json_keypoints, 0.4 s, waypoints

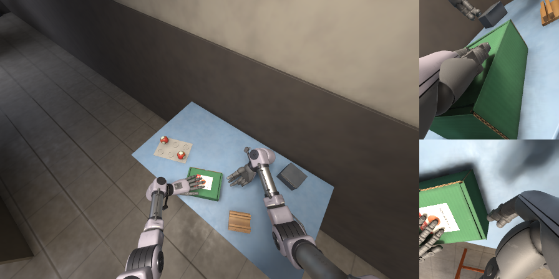R 408 -163 184, -28 94 -20, -2 -22 -98, 96, tips 15 -13 123, 26 105 125, 5 106 125, -11 40 66, -27 38 59. L 432 66 39, 4 -27 -96, -12 95 -28, 30, tips 55 -104 74, 30 -143 97, 5 -154 101, -20 -144 98, -44 -122 86. Base. Head -12 60. Camera 225 -14 978, 49 -10 -87, -21 -98 0
{"right": {"points": [441.6, -275.5, 208.1, 409.7, -150.1, 240.2, 407.2, -175.4, 127.0], "thumb": [15.0, -12.7, 122.8], "index": [25.9, 105.0, 124.6], "middle": [5.0, 106.4, 125.4], "ring": [-11.3, 40.4, 65.6], "little": [-27.1, 37.8, 59.0]}, "left": {"points": [428.1, 99.0, 154.7, 429.5, 90.1, 32.5, 435.2, 42.4, 46.2], "thumb": [55.4, -103.9, 74.0], "index": [30.3, -143.4, 96.9], "middle": [5.0, -154.3, 101.2], "ring": [-20.0, -144.0, 97.8], "little": [-44.2, -121.8, 85.7]}, "base": [0.0, 0.0, 0.000], "head": [-0.208, 1.046]}

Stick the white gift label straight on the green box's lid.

{"right": {"points": [441.8, -275.1, 207.7, 410.0, -149.8, 239.5, 407.4, -175.1, 126.7], "thumb": [15.2, -12.6, 122.6], "index": [26.4, 105.4, 124.7], "middle": [5.0, 106.7, 125.3], "ring": [-11.5, 40.5, 65.5], "little": [-27.1, 37.8, 59.1]}, "left": {"points": [419.4, 73.5, 165.3, 419.7, 66.0, 43.1, 424.9, 19.6, 55.6], "thumb": [55.5, -103.9, 74.0], "index": [30.1, -143.5, 97.1], "middle": [5.0, -153.3, 102.0], "ring": [-19.9, -144.0, 97.8], "little": [-44.3, -121.6, 85.7]}, "base": [-0.1, -0.2, 0.000], "head": [-0.212, 1.047]}
